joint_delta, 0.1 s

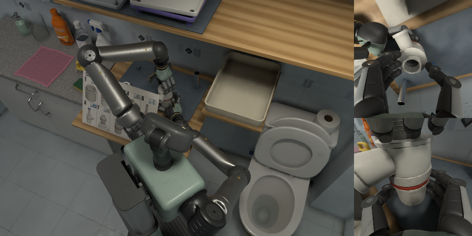R joints 55 -12 -94 93 2 -35 147, 331 445 46, 24 95 -21, 97 -25 1, 61, tips 0 -44 145, 23 37 146, 0 34 146, -23 34 146. L joints 17 132 -9 128 -72 38 40, 328 455 150, 0 0 -100, -10 100 0, 52, tips 0 36 145, 23 -33 147, 0 -34 147, -23 -33 146. Torso joints 594. Base. Camera -128 -430 1339, 28 48 -83, 83 -56 -4

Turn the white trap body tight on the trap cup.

R500501499500502501499485t500529495i500481496m500485497r500485497 L504509489503516504778501t500500500i500500500m500500500r500500500 B500500500
